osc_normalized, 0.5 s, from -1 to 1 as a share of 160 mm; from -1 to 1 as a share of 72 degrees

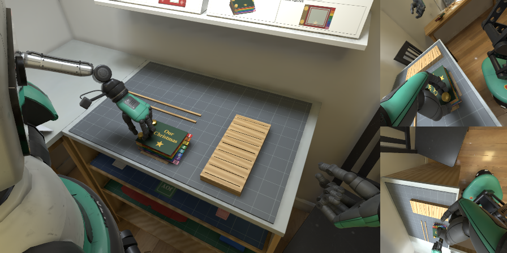R 499 -152 237, 18 97 -13, 1 -13 -99, 6, tips 15 32 124, 15 63 126, 7 44 74, -10 40 66, -21 39 60. L 315 335 70, -1 0 -100, -45 89 0, 26, tips 16 -26 124, 24 -66 125, 6 -67 125, -9 -40 65, -21 -39 59. Base. Camera 142 -237 667, 38 59 -71, 81 -59 -6

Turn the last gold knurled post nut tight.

[0.000, 0.000, 0.000, 0.000, 0.000, 0.000, 0.87, 0.000, 0.000, 0.000, 0.000, 0.000, 0.000, 0.000, 0.000, 0.000, 0.000, 0.000, 0.000, 0.000, 0.000, 0.000, 0.003, -0.001, -0.002, 0.002, 0.001, -0.265, 0.93, 0.002, -0.038, -0.009, -0.006, 0.013, -0.004, 0.000, 0.016, -0.006, -0.003, 0.000, -0.012, -0.002, 0.000, -0.013, 0.000, 0.000, 0.000]
